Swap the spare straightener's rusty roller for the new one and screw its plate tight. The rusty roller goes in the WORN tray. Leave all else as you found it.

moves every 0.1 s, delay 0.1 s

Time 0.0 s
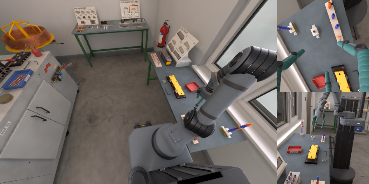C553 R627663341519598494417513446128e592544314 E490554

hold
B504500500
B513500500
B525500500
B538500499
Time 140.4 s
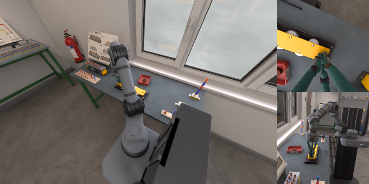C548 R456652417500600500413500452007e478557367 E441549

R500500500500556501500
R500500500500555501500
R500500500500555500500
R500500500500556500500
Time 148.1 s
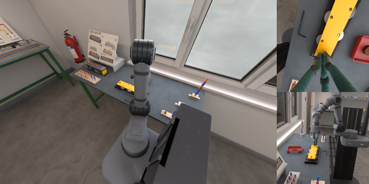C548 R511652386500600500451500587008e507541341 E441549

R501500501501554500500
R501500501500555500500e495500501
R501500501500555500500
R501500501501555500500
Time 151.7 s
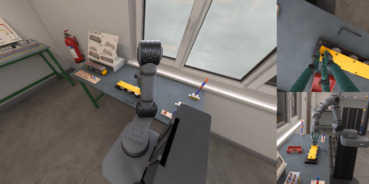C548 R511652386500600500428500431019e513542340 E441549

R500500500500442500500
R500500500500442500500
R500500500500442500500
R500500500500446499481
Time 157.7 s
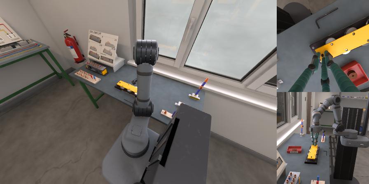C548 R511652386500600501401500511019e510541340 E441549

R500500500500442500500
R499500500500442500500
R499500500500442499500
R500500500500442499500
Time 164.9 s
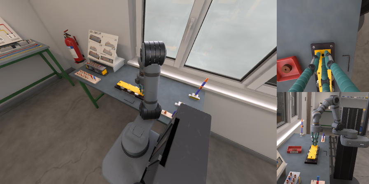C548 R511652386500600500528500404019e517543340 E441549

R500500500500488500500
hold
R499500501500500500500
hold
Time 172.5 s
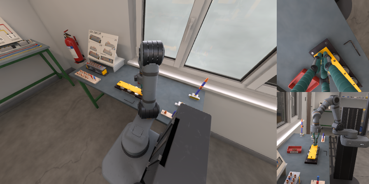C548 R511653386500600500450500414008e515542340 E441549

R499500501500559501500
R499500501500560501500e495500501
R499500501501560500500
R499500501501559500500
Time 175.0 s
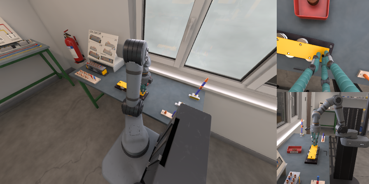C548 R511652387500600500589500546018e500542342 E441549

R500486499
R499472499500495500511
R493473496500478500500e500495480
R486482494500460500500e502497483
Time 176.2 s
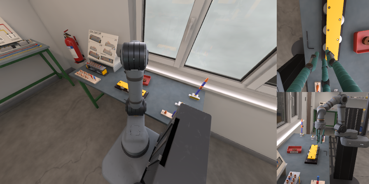C548 R497641380501600500465500594029e499539328 E441549

R483500493499450500500e507500497
R483500493499450500500
R484500494499450501500
R483500493500450501500
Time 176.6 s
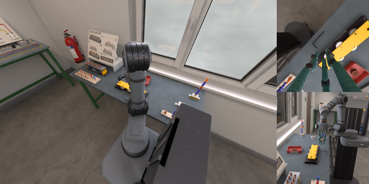C548 R490641377501600500410501544029e501539326 E441549

R483500493500450500500
R483500493500450500500
R483501493499450500500
R483504493499450500500
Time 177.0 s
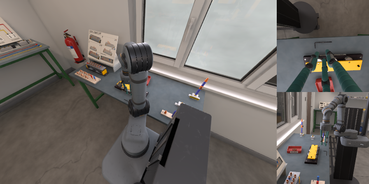C548 R483641374501600501404501471029e502539326 E441549

R484512494500453500500
R486521495500460500500
R492531497499476500500
R497534499
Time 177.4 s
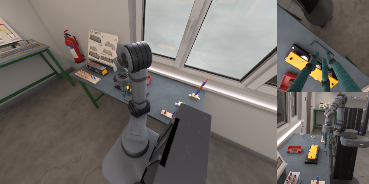C548 R477646372501600500444501417029e501539329 E441549

R500522499500499501500
R501507499
R501500500
hold
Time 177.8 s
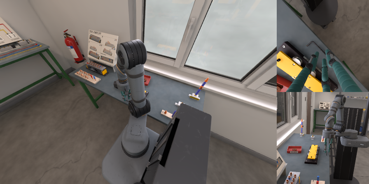C548 R476656371501600500452500413029e497540335 E441549

hold
hold
R500510501
R500520502500499500500
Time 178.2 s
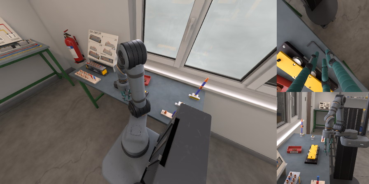C548 R476656371500600500451500413029e497540335 E441549

R500519502
R500511501500500500470e500503509
R500505499e503502504
R500504499e502501502
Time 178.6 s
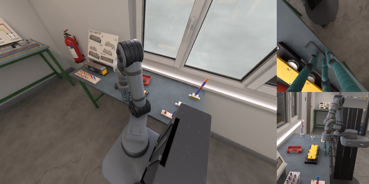C548 R476662372501600499452500412028e495542341 E441549

hold
hold
hold
hold
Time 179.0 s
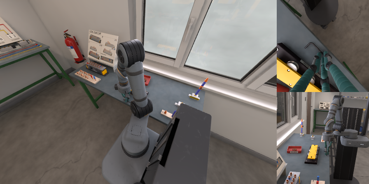C548 R476663371501600499452500413011e495543341 E441549

R500489502501499500500
R499475502502496499500
R497469503504482495500
R494472505506466489500
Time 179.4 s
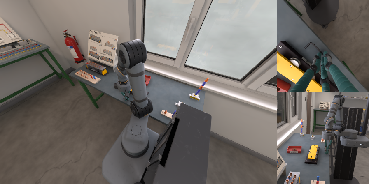C548 R476658371501600501454501411011e498541336 E441549

R492479508506459485500
R491483509505457482500
R492485509503457481500
R492485509502458480500
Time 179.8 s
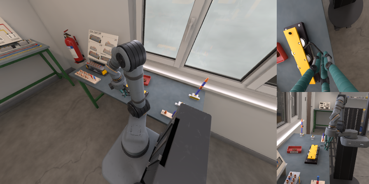C548 R473648374515598514509512401011e495540331 E441549

R492486509500460478500
R492486509498461475500
R493488510496463473500
R493489511496466472500
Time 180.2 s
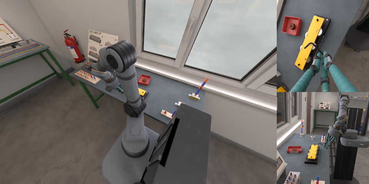C548 R470642378533590529567500425011e486540331 E441549

R494492511496469470500
R495494512496471468500
R495496513496474467500
R496498514497476466500
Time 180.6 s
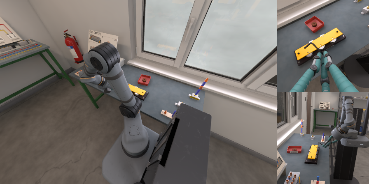C548 R467638383552573544585461465010e469544333 E441549

R496500515498479465500
R497502516499482465500
R497504516498486464500
R498504516498490463500
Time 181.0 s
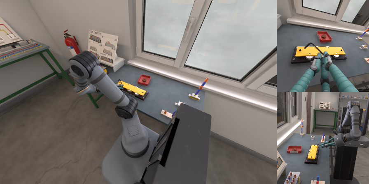C548 R465637390566544561561421491010e445554336 E441549

R498505515497493462500
R498508514497495464500
R500515511498497475500
R502520507499499487500
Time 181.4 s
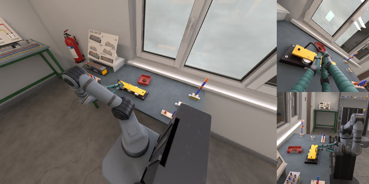C548 R464639397573507568511401499010e422577342 E441549

R503515503
hold
hold
R501500500500500500500
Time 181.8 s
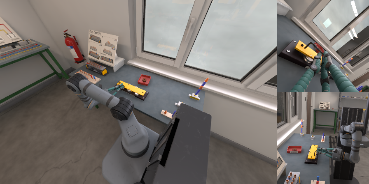C548 R464645398573499568499400499010e418588345 E441549

hold
R500500500
R500499501
R500499505
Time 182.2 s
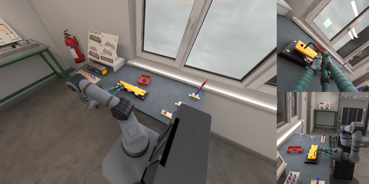C548 R464645398573498568499400499010e418588345 E441549

R501500509
R502500511
R502500511
R500500509
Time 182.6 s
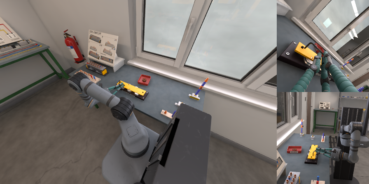C548 R464645402573499568499400499010e419588348 E441549

R500502506
hold
R500502501
R500502500
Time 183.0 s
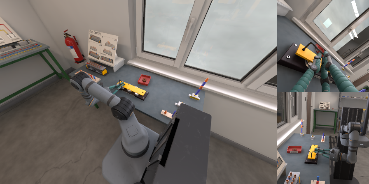C548 R465646404573498568499400499010e420589350 E441549

R500502500
R500502500
R500502500
R500503500
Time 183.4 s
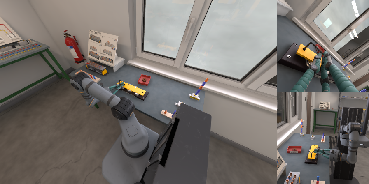C548 R465646405573498568499400499010e420589350 E441549

R500503500
hold
hold
R499500500500500500515
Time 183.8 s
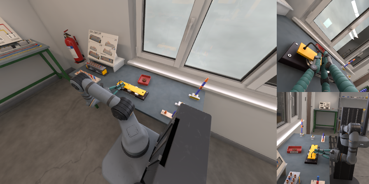C548 R465647404573498568499400499010e420590350 E441549

hold
hold
R501500500
R500501500
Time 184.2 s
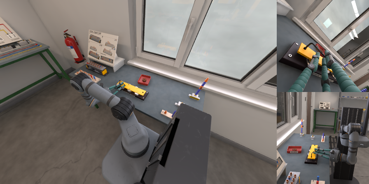C548 R464647404573498568499400499025e420590350 E441549

R497502497
R493503494498500501500
R491499493491499509500e510470487
R492495493484498518500
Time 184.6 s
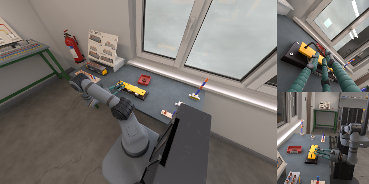C548 R463648403573499568499400500026e419590349 E441549

R498492496480497523500
R501492499481498525500
R502493502486503530500
R503493503492508534514
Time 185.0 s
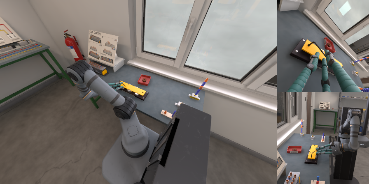C548 R461646401565538566528408526026e436563343 E441549

R504493504493513536500
R505493504492515536500
R506494506491517535500
R507495506490519533500
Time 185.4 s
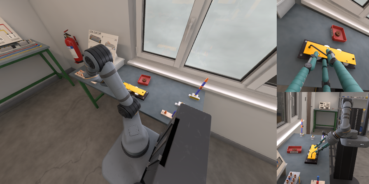C548 R463643402544575549573438528039e465546341 E441549

R508496507487521532500
R508498507485521530500
R509500507483522528500
R508501505483523525500
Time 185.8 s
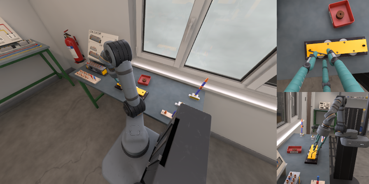C548 R466641405515596524598483509040e484543344 E441549

R506501503489523517500
R503502501495523508500
R501501499499515503500
R500501499
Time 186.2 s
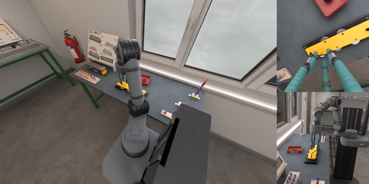C548 R468641406494600506597507476040e492545350 E441549

hold
hold
R500508499
R501516499501500501500
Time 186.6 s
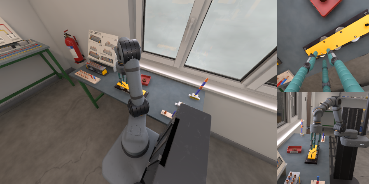C548 R468642406494600507596508471040e492545350 E441549

R501519500
R501516500502500501460
R500510499
R499503498
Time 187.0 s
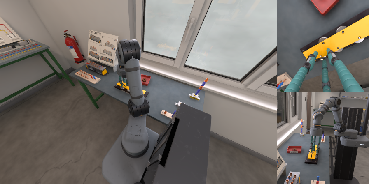C548 R469649406493599508595509472039e492546352 E441549

hold
R498500499500499501500
R499500499
R500499500499500500500
